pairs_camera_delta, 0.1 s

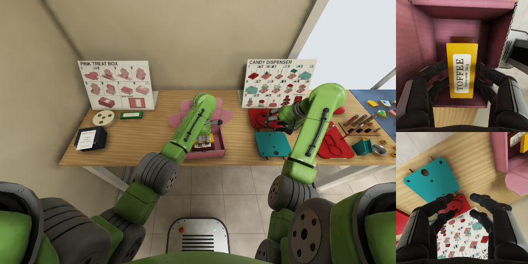R 344 -37 675, -13 26 96, -90 -44 0, 30, tips 19 -23 147, 18 23 146, -18 23 147, -18 -23 147. L 23 34 785, -1 57 82, 11 82 -57, 46, tips 19 30 146, 18 -32 147, -18 -31 146, -18 31 146. Base. Head 0 55. Camera 1600, 0 -57 -82

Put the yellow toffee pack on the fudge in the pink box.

R: position x=+0 y=+0 z=+0 rotation rx=+0.0 ry=+0.0 rz=+0.0 grip=+1 thumb thumb_x=+0 thumb_y=+0 thumb_z=+0 index index_x=+0 index_y=+0 index_z=+0 middle middle_x=+0 middle_y=+0 middle_z=-1 ring ring_x=+0 ring_y=+0 ring_z=+0 | L: position x=+2 y=+23 z=+33 rotation rx=-0.1 ry=+0.4 rz=-0.2 grip=-15 thumb thumb_x=+0 thumb_y=-11 thumb_z=-3 index index_x=+0 index_y=+17 index_z=-4 middle middle_x=+0 middle_y=+16 middle_z=-3 ring ring_x=+0 ring_y=-16 ring_z=-4 | base forward=+0 left=+0 turn_left=+0.0
